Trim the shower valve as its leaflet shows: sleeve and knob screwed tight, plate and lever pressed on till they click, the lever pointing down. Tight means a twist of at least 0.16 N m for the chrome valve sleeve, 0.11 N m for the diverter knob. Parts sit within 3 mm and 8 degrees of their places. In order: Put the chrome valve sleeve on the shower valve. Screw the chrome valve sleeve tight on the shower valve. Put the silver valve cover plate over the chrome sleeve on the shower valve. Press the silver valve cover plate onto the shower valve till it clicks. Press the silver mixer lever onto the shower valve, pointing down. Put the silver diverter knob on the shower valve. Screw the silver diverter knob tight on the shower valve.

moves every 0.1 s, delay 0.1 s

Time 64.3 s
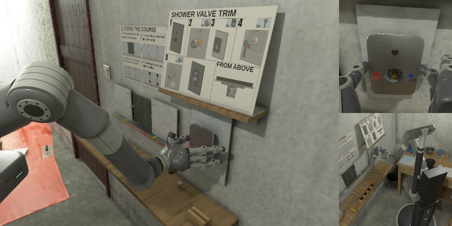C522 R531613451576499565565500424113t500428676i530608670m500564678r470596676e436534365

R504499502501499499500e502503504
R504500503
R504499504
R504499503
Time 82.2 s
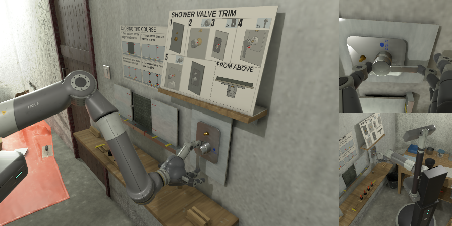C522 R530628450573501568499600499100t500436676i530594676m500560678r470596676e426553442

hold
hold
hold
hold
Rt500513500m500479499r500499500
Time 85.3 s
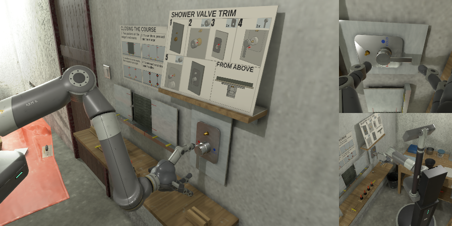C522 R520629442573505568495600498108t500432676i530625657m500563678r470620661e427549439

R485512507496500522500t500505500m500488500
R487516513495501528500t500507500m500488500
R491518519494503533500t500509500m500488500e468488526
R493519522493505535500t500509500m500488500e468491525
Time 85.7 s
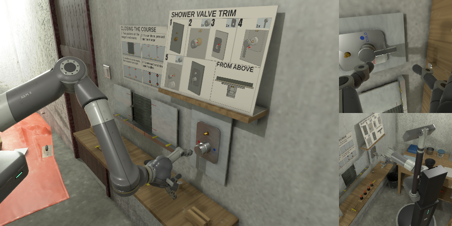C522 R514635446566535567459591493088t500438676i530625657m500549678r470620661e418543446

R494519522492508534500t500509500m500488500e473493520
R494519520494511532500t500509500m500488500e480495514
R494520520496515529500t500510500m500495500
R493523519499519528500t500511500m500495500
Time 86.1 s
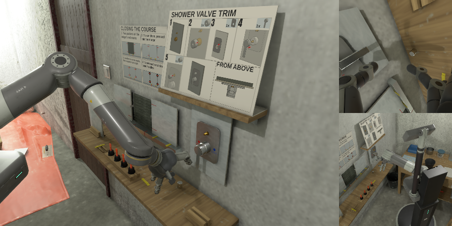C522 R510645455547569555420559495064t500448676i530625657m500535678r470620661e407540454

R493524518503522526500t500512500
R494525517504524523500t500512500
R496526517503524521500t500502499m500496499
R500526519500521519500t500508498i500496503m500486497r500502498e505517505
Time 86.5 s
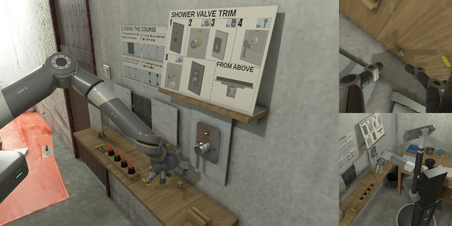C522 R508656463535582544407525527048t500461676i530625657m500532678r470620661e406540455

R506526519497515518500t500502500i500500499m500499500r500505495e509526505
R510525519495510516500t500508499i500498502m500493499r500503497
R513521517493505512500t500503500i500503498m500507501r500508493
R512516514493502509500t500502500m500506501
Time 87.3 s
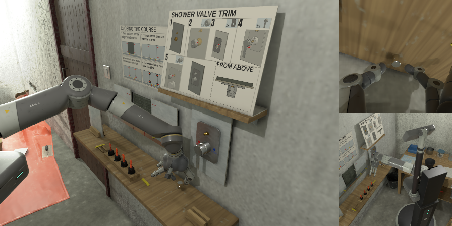C522 R514672475514595527411500546042t500466675i530625657m500531678r470624657e416560455

hold
hold
R500503501
R500507503
R501513504
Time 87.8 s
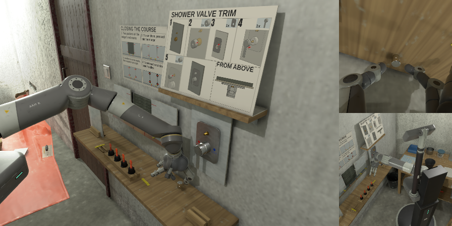C522 R513672475514595528411500546042t500466676i530625657m500531678r470625657e416561455

R502515505
R502513504
R502509503
R501504501
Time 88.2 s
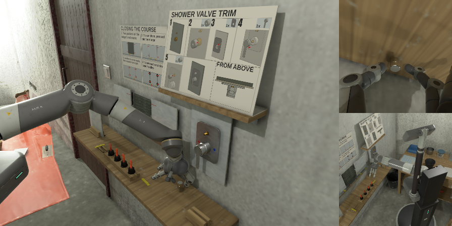C522 R514678477514595527411500546042t500466676i530625657m500531678r470625657e418565455

hold
hold
hold
Rt500504500m500495500
hold
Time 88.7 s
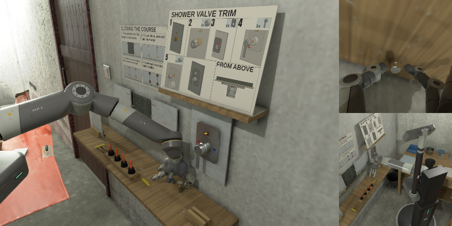C522 R514679477514595528411500546042t500466676i530625657m500531678r470625657e418566454

Rt500504500m500495500
Rt500504500m500495500
Rt500504500m500495500
Rt500504500m500495500
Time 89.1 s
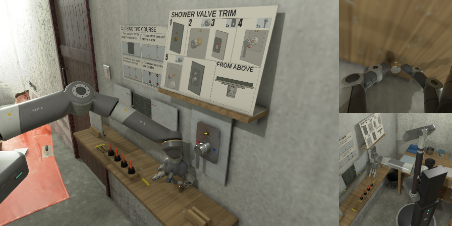C522 R514679477514595528411500546031t500471675i530625657m500525678r470625657e418566454

Rt500504500m500495500
Rt500504500m500495500
Rt500504501m500499500
Rt500499501m500499500
Rt500507498i500498502m500487495r500497503
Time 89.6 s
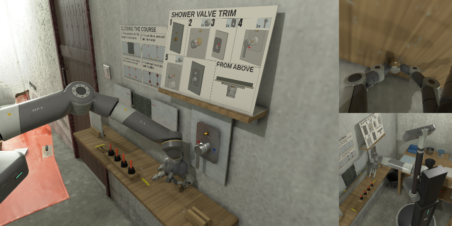C522 R514679477514595528411500546022t500475676i530625657m500521678r470625657e418566454

Rt500515494i500495505m500474489r500493506
Rt500522490i500491508m500466483r500493506
Ri500491507r500492506
R499497499t500522491i500492506m500467484r500492506
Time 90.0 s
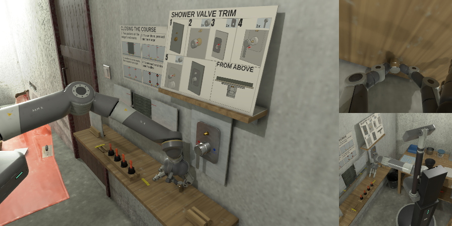C522 R514679477514595528411500546018t500477675i530620661m500518677r470620661e418566454

R497492496501500498500i500492506r500492506
R494484492503500496500i500492505r500492505
R491475487506499494500i500492505r500492505
R488466482509499491500r500492505
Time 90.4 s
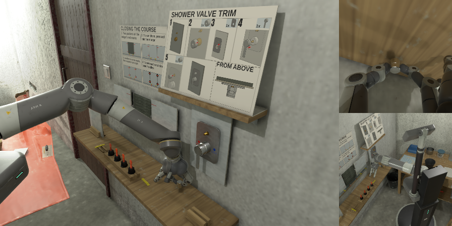C522 R513676475517594530411502546018t500477675i530610669m500518678r470610668e416561455

R487458476511499488500i500494503r500492505e484451494
R489454473513498486500i500494503r500493504e487452488
R492454471516497484500e496456479
R496455470518497482500i500494503e503463473
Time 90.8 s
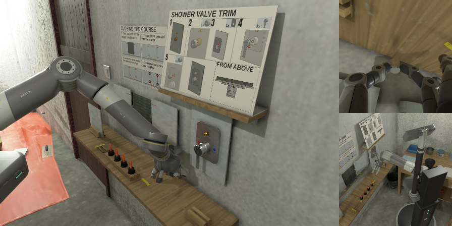C522 R508658466532583545411510545018t500477675i530602673m500518678r470601674e409541453

R499454471519496480500e510471468
R502454473519496478500e518479463
R507455475520496476500i500497501r500498500e525488461
R511457479521497474500
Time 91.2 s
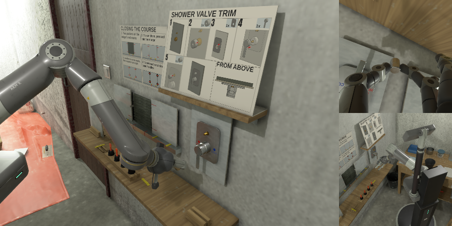C522 R508637454551555566415524546018t500477675i530597676m500518678r470599675e413527439

R515459482521498472500r500498501
R519460485521499471500r500498501
R520463488519500473500
R521468492517501476500
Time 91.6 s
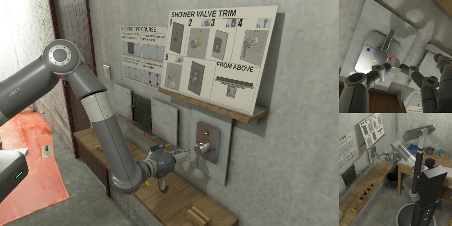C522 R514618446563510577427541555018t500477675i530595676m500518678r470597676e426528421

R521475499514501481500
R521483505510501487500
R518491510506500492500
R514497510
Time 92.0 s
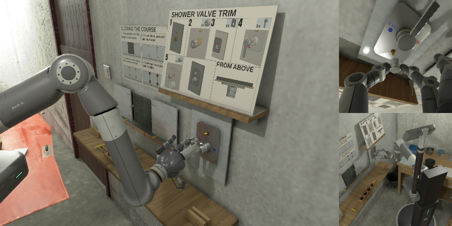C522 R524606445563477574442548565018t500477675i530595676m500518678r470595676e435535410

R510499507
R505499505501500500500
hold
R500500500
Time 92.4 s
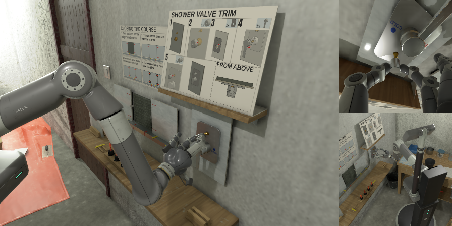C522 R528605448562473573443548566018t500477675i530595676m500518678r470595676e437538410

hold
hold
R501500501
R502500501500499502500
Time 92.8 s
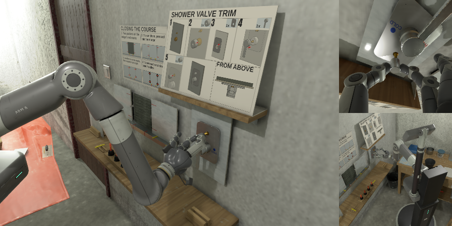C522 R528605448562473573443548567018t500477675i530595676m500518678r470595676e437538410

R502500502500498502500
R503499503
R504500503
R504500503e499503506
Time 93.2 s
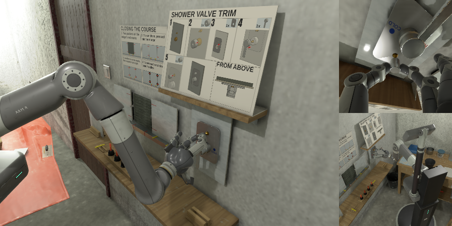C522 R530605450562474574441547566018t500477675i530595676m500518678r470595676e437539411

R504500504
R504500505
R504499505
R506499506
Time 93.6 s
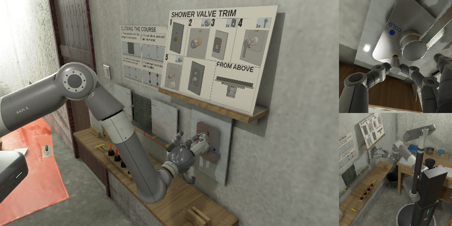C522 R531605450562474574441547566018t500477675i530595676m500518677r470595676e437540412

R500500501
hold
hold
hold
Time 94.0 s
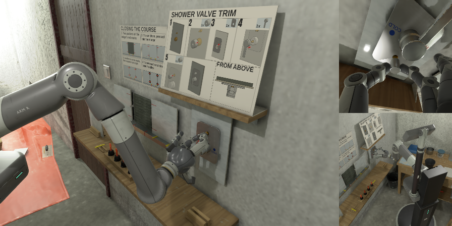C522 R531605450562474574441547566018t500477675i530595676m500518677r470595676e437540412

hold
hold
R499499501500500501500
R498499501501500502500
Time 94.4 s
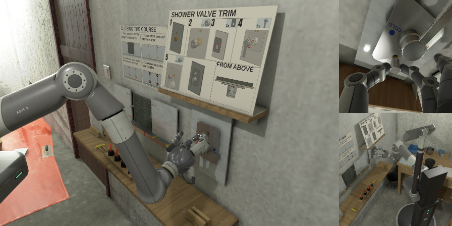C522 R531605450562474574441547566018t500477675i530595676m500518677r470595676e437540412

R498499500
R498499499501500501500
hold
R499500500
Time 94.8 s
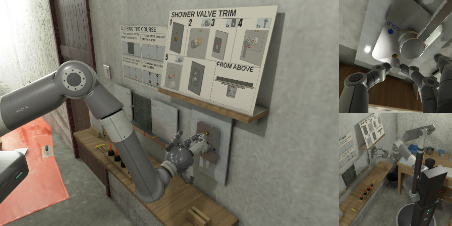C522 R530605450562474574440544566018t500477675i530595676m500518678r470595676e436539412

hold
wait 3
R501500500
R502500501
R504500502
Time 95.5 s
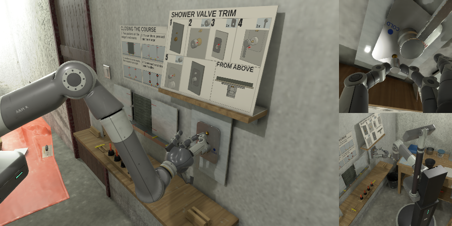C522 R530605450562474574440544566018t500477675i530595676m500518678r470595676e436539412

R504500504
R504500504
R504500503
R504500503
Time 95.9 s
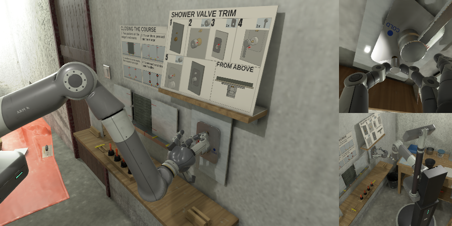C522 R532605452562474574440544566018t500477675i530595676m500518678r470595676e436540413

R503500502
hold
hold
R501500501510500509500
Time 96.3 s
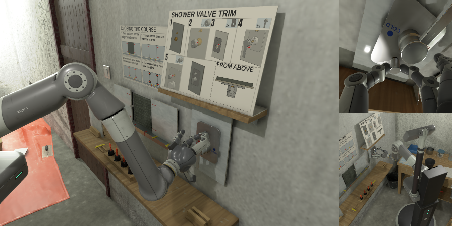C522 R532605452562474574440544566018t500478675i530595676m500518678r470595676e436540413

R500500500521500518500
R500500500525500521500
R500500500525500522500m500466483
R500500500525500522500
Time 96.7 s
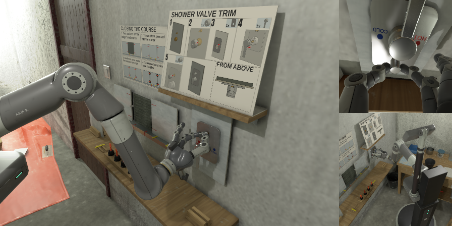C522 R532605452569470566433507574018t500478675i530595676m500519678r470595676e437539409

R500500500525500521500
R500500500525500521500
R500500500523500520500e497491494
R500500500514500512500
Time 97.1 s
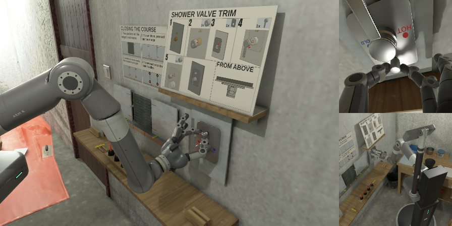C522 R532605453579472554439458567018t500478675i530595676m500519678r470595676e437536403

hold
R501500499
hold
Rt500515494m500473488
Rt500505498m500490497
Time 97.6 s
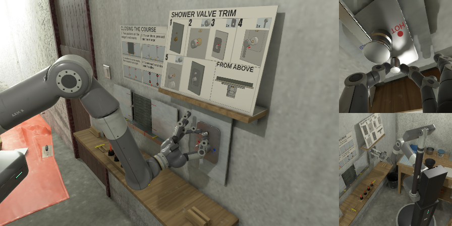C522 R532604453581473552442449563018t500478675i530595676m500519678r470595676e436534403

R501500499499500499500t500499500m500501500
R501500499498500498500t500498500m500502500
R501500499494501497500t500497500m500502500
R500500499479504491500t500497500m500502499
R499499499463506484500t500498500
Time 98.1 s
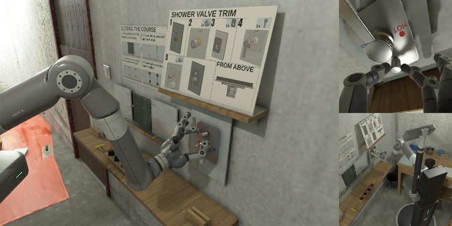C522 R532605452580473553441453566024t500476675i530595676m500523678r470595676e436534403

R498498499456506480500t500499500
R499499498456505479500t500501500
R499498498456503479500t500500501i500507497m500501500r500507497
R499499499457502478500t500500501i500510495r500510495
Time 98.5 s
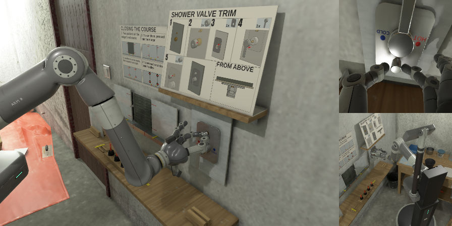C522 R532605452579485560443518580026t500474675i530595676m500524677r470595676e429529415

R498498499458500477500t500499500i500511494r500511494e482498532
R499498499461499479500t500499500i500516490m500501501r500515490
R500498500476499487500i500516490r500516489
R500500500492500496500t500499500i500514490r500514490
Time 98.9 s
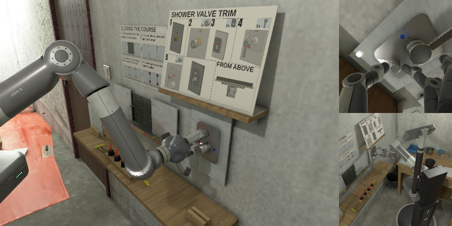C522 R531604451576499565461579548028t500474676i530607670m500525678r470607670e422528428

Ri500510492r500510493
Rt500499500r500506495
Rt500504500i500506494m500495499r500504496
Ri500505495m500494499r500502498
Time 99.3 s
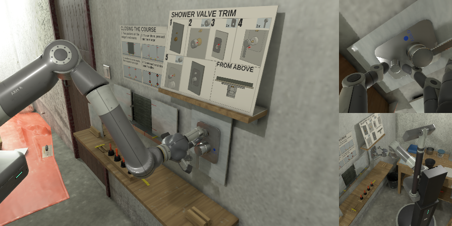C522 R531604451576501565463583542029t500473676i530620662m500525678r470623659e421528430

Rm500494500
Rt500504500m500496500
R500500500501500501500t500503499i500505496m500495498
Rt500511496i500502498m500483493r500494505
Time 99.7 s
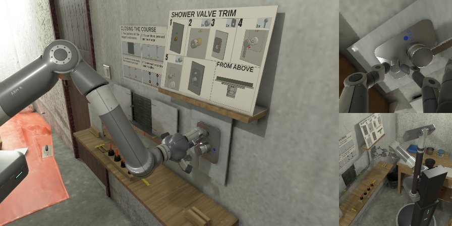C522 R531604451576501565463583542021t500476676i530619662m500521678r470625657e421528430

R500500500501500501500t500519492i500498502m500471486r500493506
R499500500502500501500t500522491i500493505m500468484r500493506
R499500499505500503500t500522491i500493505r500492506
R499500499517500514500i500493505m500468485r500492506
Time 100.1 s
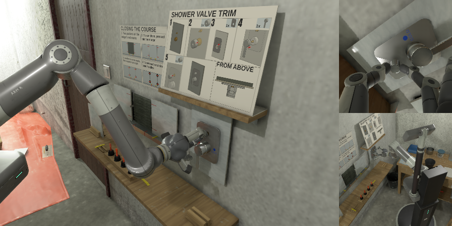C522 R531604451576500565462582544017t500478675i530617664m500518677r470619662e421528430

R499500499530500526500i500492505r500492506
R499499499537500532500i500492505r500492505
R499499499538500533500i500493504r500492505
R500500499538500532500i500493504m500468484r500492505
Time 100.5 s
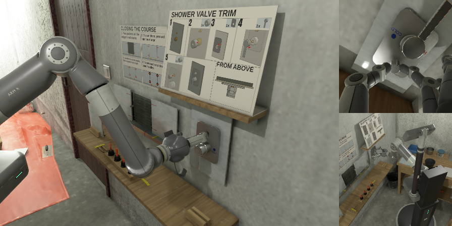C522 R531604452576500565441543569017t500478675i530607670m500518677r470609669e423524421

R500500499538500532500i500494503r500492505
R500499499538500533500i500495503r500493503e504495476
R500500499538500532500i500496502r500497502
R500500498537500532500i500496501r500498501
